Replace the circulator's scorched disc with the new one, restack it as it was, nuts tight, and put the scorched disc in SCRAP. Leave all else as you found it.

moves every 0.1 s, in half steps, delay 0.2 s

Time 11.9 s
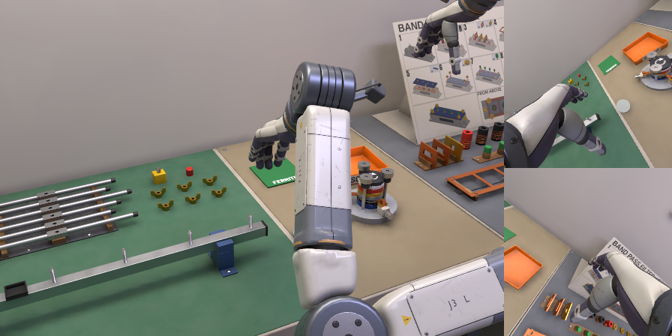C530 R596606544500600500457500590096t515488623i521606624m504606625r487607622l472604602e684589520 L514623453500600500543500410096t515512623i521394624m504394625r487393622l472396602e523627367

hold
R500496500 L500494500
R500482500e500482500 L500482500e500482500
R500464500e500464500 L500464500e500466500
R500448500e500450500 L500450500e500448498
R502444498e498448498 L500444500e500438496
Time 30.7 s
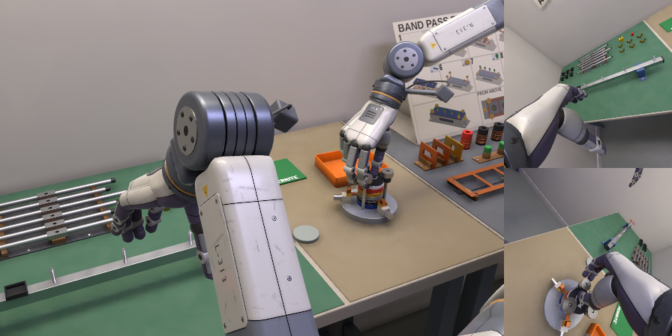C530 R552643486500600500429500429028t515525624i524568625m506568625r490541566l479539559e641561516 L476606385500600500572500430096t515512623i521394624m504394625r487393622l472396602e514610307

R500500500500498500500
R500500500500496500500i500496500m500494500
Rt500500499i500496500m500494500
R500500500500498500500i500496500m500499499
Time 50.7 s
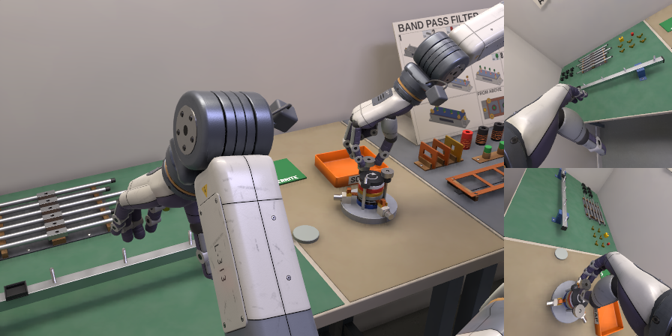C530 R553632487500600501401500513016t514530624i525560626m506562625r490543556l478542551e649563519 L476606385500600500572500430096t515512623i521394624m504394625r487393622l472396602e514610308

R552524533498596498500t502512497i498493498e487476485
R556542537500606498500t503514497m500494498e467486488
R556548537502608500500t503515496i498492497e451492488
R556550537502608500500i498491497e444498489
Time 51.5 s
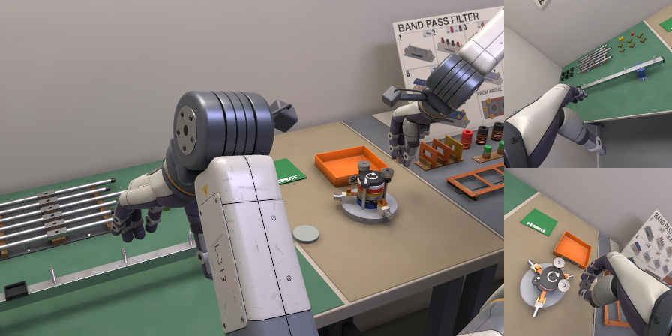C530 R574640499499600499489501599016t516530625i524561626m506562625r490543556l478542551e642556514 L476606384500600500572500430096t515512623i521394624m504394625r487393622l472396602e514610308

R531586518500554498500
R514576509500526498500
R504556502
R500536498
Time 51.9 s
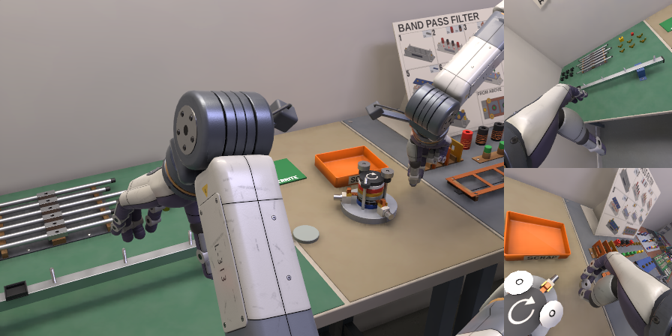C530 R582655504500600500537500593016t516530625i524561626m506561625r490543556l478542551e634564516 L476606385500600500572500430096t515512623i521394624m504394625r487393622l472396602e514610308

R500518498500500500500
R500508500
hold
hold
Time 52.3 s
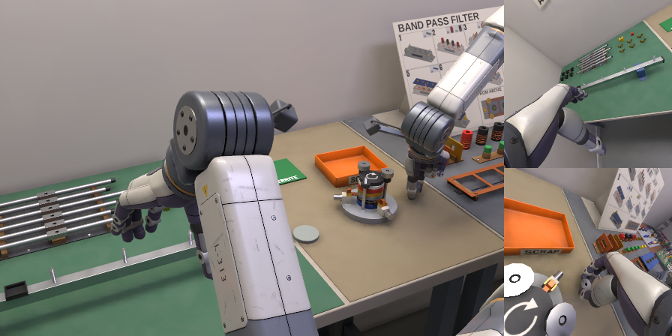C530 R582662504500600500539500592016t516530625i524561626m506561625r490543556l478542551e630569516 L476606385500600500572500430096t515512623i521394624m504394625r487393622l472396602e514610308

hold
R500498500t500509498i499495499m500497499
Rt500501500i500499500m500499500
R500498500t500498500i500502500m500502500
Rt500496500i500504500m500504500
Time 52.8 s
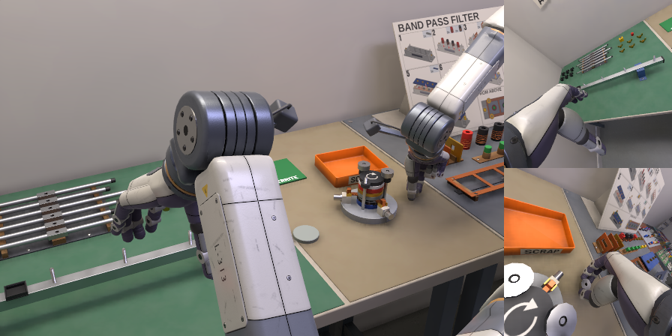C530 R582662504500600500539500592016t516530625i524561626m506561625r490543556l478542551e630569517 L476606385500600500572500430096t515512623i521394624m504394625r487393622l472396602e514610308

Rt500494499i500508499m500507499r500499502l500499501
Ri499508499m500507500r500498504l500498504
Rt500498500i499504500m500503500l501497504
Rt500501500i499501500r500499506l501499505
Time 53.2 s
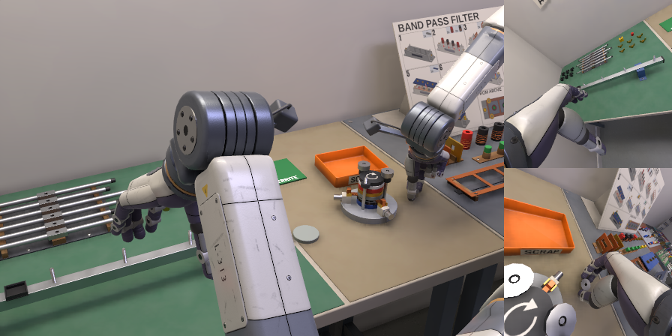C530 R582662504500600500539500592022t515527625i525564626m506564625r490543556l478542551e630569517 L476606385500600500572500430096t515512623i521394624m504394625r487393622l472396602e514610308

R500488500
R500470500r500500504l500500503
R498450498500516500500
R492436494500546500500r500500502l500500502
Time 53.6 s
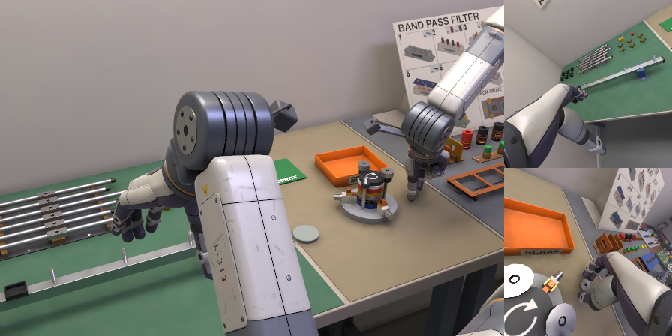C530 R582661504500600500539500592029t516524624i524569625m506569625r490541562l479539556e631569517 L476606385500600500572500430096t515512623i521394624m504394625r487393622l472396602e514610308

R486436491500574500500
R483448489500592500500r500500502e465488480
R481462487500602500500r500499501e463498482
R481472487500604500500e469506488
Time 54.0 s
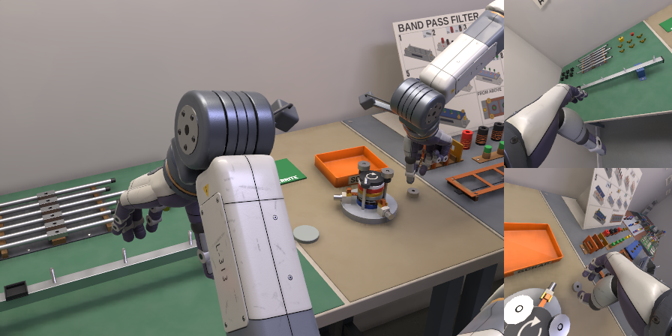C530 R580650503499600500563501578029t516525624i524569625m506569625r490541565l478539559e630565515 L476606385500600500572500430096t515512623i521394624m504394625r487393622l472396602e514610308

R483478487500604498500e478512495
R483478489498606500500e488512499
R483480487498606500500e500510504
R483480487500606500500e512506509
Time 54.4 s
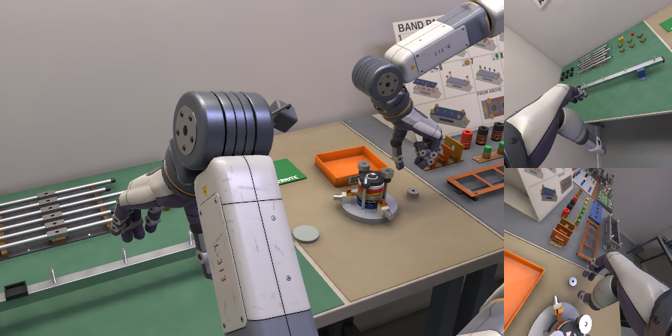C530 R577643501500600501599500517029t516525624i524569625m506569625r490540566l478539559e624565512 L476606385500600500572500430096t515512623i521394624m504394625r487393622l472396602e514610308

R483482487500604500500e521502511
R483480489500604500500
R483480489500606500500
R483480489500606500500
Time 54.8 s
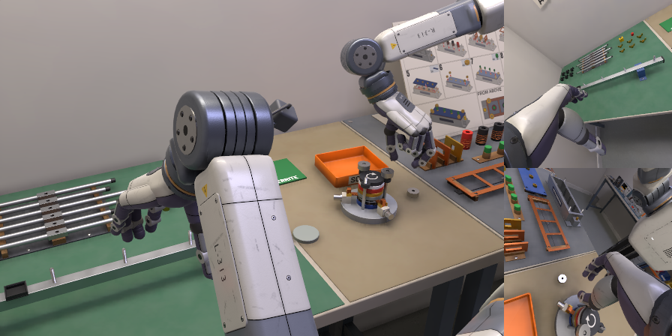C530 R573639498500600501585500447029t516525624i524569625m506569625r490540566l478539559e625566513 L476606385500600500572500430096t515512623i521394624m504394625r487393622l472396602e514610308

R485480487500604502500
R483480487500604502500
R485484487500604502500e579488514
R483488487500606502500e582486510
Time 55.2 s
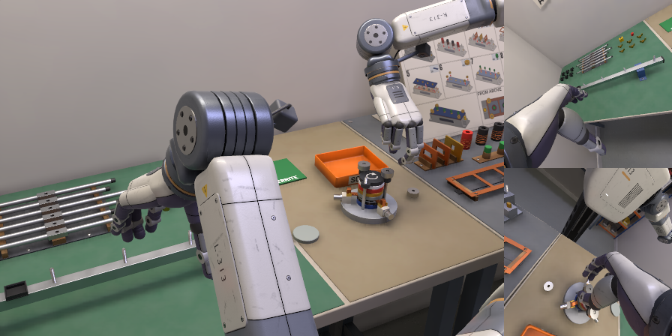C530 R569635496501600501526500404029t516525624i524569625m506569625r490540566l478539559e636565517 L476606385500600500572500430096t515512623i521394624m504394625r487393622l472396602e514610308

R485496487500604502500e578490508
R485506487500598502500e566496505
R489520489500578502500e546502504
R492534492500550502500e524510505
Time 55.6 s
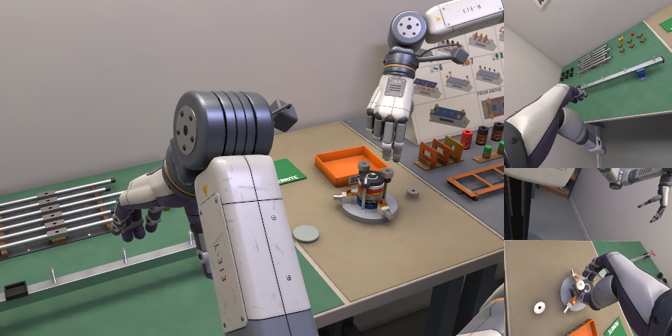C530 R565633493501600500455501411029t516525624i524569625m506569625r490540566l478539559e651562518 L476606385500600500572500430096t515512623i521394624m504394625r487393622l472396602e514610308

R496532496500524502500e508514506
R498520498e502512504
Re500504502
hold
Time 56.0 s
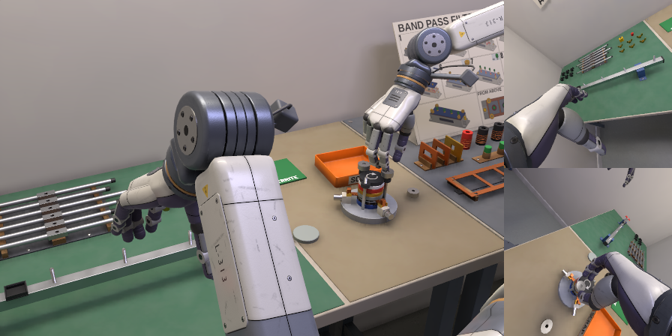C530 R564638492500600499424500435029t516525624i524569625m506569625r490540566l478539559e656564519 L476606385500600500572500430096t515512623i521394624m504394625r487393622l472396602e514610308

hold
R500508500
R500514500502500500500
R500520500
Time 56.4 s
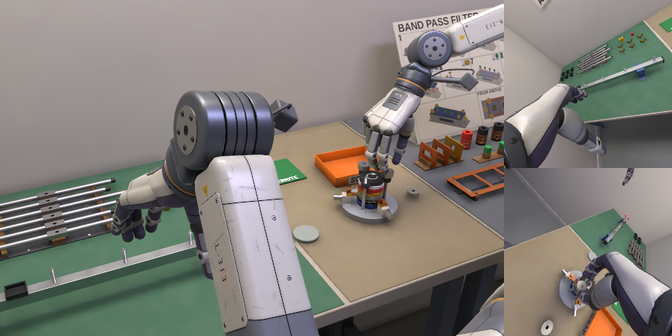C530 R564639492500600500424500435029t516525624i524569625m506569625r490540566l478539559e656564520 L476606385500600500572500430096t515512623i521394624m504394625r487393622l472396602e514610308

R500520500
R502516500
hold
hold
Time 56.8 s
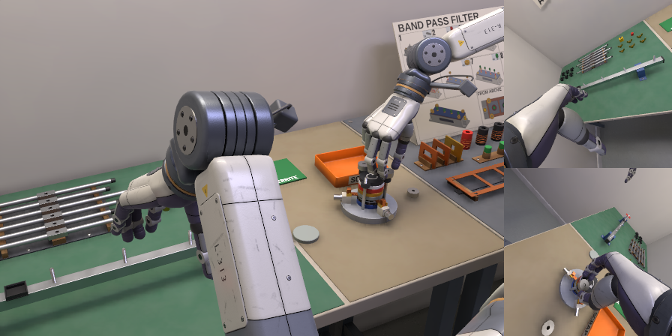C530 R564642492500600500424500435029t516525624i524569625m506569625r490540566l478539559e656565520 L476606385500600500572500430096t515512623i521394624m504394625r487393622l472396602e514610308

hold
Rt499504500i500495500m500495500
R498500500500498500500
Rt500504500i500495500m500495500
R498500500500496500500t500504500i500495500m500495500
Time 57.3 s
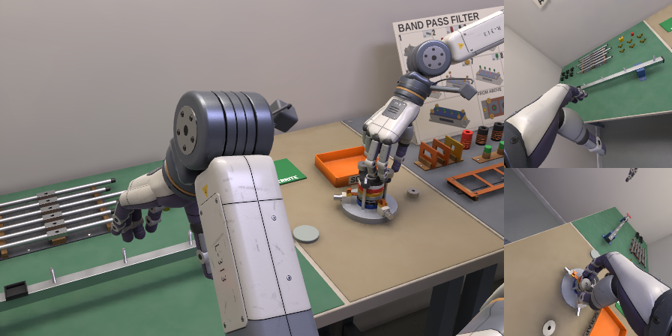C530 R564643492500600501424500435027t515525624i524568625m506568625r490540566l478539559e656565520 L476606385500600500572500430096t515512623i521394624m504394625r487393622l472396602e514610308

Rt500501500i500495500m500495500
R500500500500496500500t500499500i500499500m500495500
R500500500500492498500t501506499i499497499m500498499
R500500500500484498500t502517495i499493497m500495497r500501498l501500498
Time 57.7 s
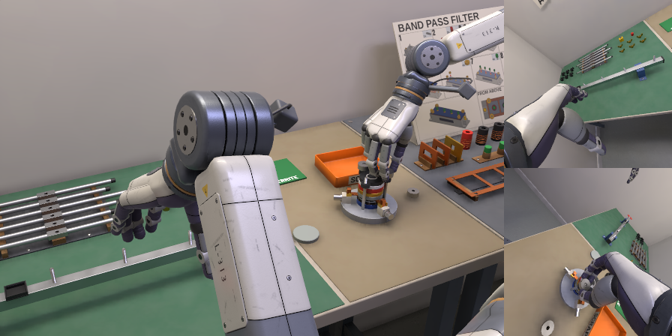C530 R563643492500600500425500433019t515528625i524563626m506562626r490540566l478539559e655566520 L476606385500600500572500430096t515512623i521394624m504394625r487393622l472396602e514610308

R500500500500472500500t502524492i498489496m499491495r500500497
R500500500500460500500t501518494i499491497m499493496l501500497
R500500500500442500500t501519494i499491497m500492497r500500497
R500500498500426500500t500518494i499490497m500492497r500500497l500500498
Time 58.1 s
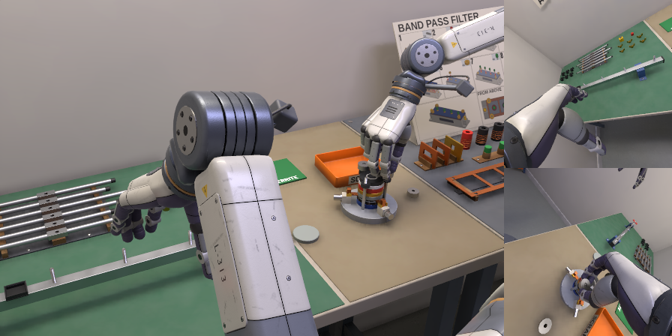C530 R563643492500600501433501426016t516530624i524562625m506561625r490540564l479539558e653568521 L476606385500600500572500430096t515512623i521394624m504394625r487393622l472396602e514610308

R500500498500410500500i498490497r500500497l500500498
R500500500500398500500
R500500500500390498500t500521493i498489497m500491496r500500497l500501498
R500500500500388498500t500523492i498488496m500489495l500501498
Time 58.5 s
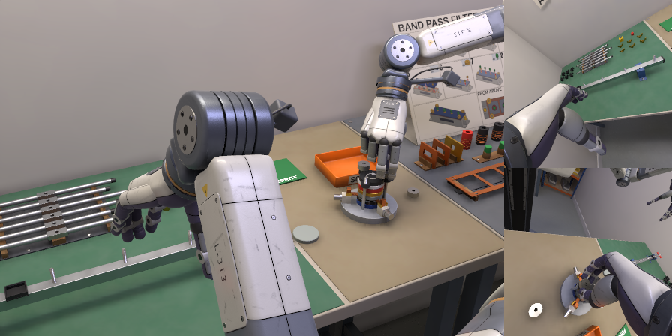C530 R563643492500600501475501403015t516531624i524561625m506560625r490540561l479540555e644575522 L476606385500600500572500430096t515512623i521394624m504394625r487393622l472396602e514610308

R500500500500390498500t500524491i498487495r500501497l500501498e410502466
R500500500500390500500l500501498
R500500500502388500500
R500500500502388500500t499524491r499501499l500501499e442478461
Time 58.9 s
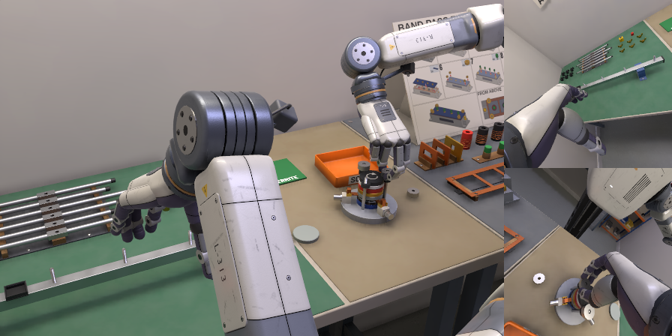C530 R563643492500600500549500413015t517531624i525561625m506560625r491540558l479541553e626578517 L476606385500600500572500430096t515512623i521394624m504394625r487393622l472396602e514610308

R500500500502388500500e450458457
R500498500502390500500e464444458
R500498500502388500500r500502499
R500500500502388500500e493464480
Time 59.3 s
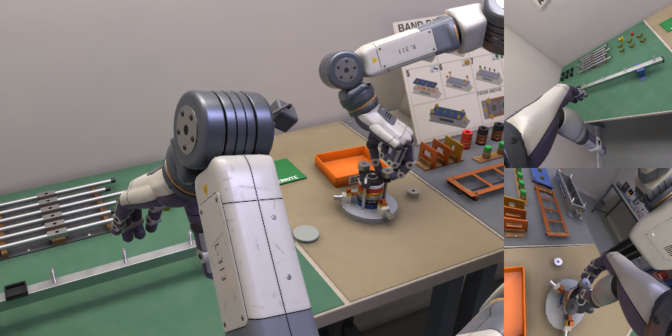C530 R563643491499600499596501472014t516531624i525561625m506560625r490541557l478542551e614574510 L476606385500600500572500430096t515512623i521394624m504394625r487393622l472396602e514610308

R500500500502388500500
R500498500502390500500
R500500502500390500500
R500500502500388502500e541470514
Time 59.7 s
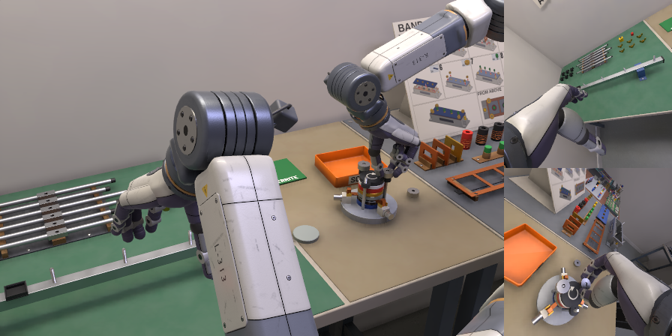C530 R564643491500600499588500547014t515531624i525561625m506561625r490543556l478542551e612567505 L476606385500600500572500430096t515512623i521394624m504394625r487393622l472396602e514610308

R500498500500388502500
R500498500500388500500
R500500500500390500500e578502540
R500500500500390500500
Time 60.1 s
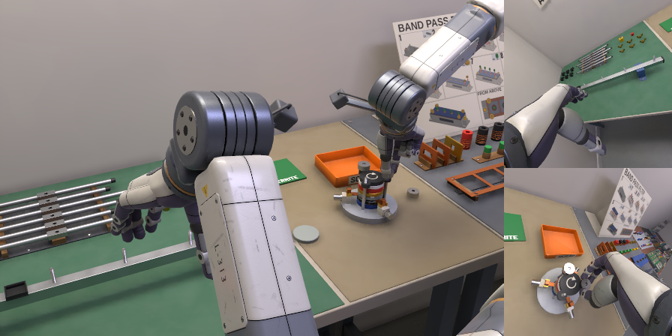C530 R564643491500600500530500595014t514531624i525561625m506561625r490543556l478542551e619562508 L476606384500600500572500430096t515512623i521394624m504394625r487393622l472396602e514610308

R500500500500390502500
R500500500500390500500
R500500500500388500500e611518531
R498500500500390500500
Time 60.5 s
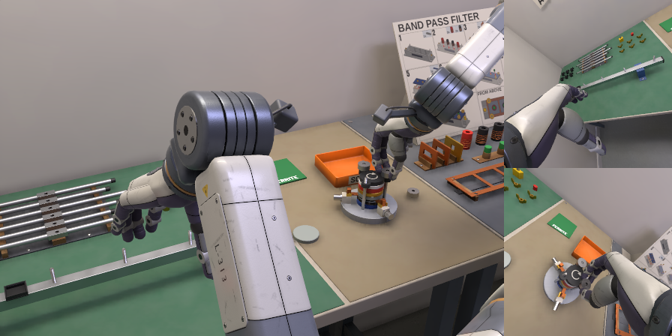C530 R564643492500600500455501590015t514531624i525561625m506561625r490543556l478542551e636563516 L476606385500600500572500430096t515512623i521394624m504394625r487393622l472396602e514610308

R498498500500404502500
R498498500500422502500t503524491i497488496
R498498500500454502500
hold
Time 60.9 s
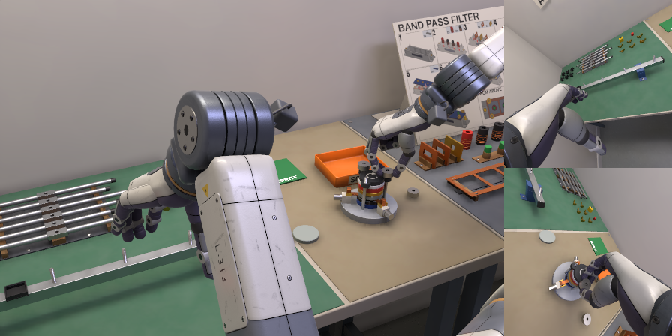C530 R564643492501600500407501537014t514531624i525561625m506561625r490543556l478542551e655567521 L476606385500600500572500430096t515512623i521394624m504394625r487393622l472396602e514610308

R498498500500496500500
hold
hold
hold
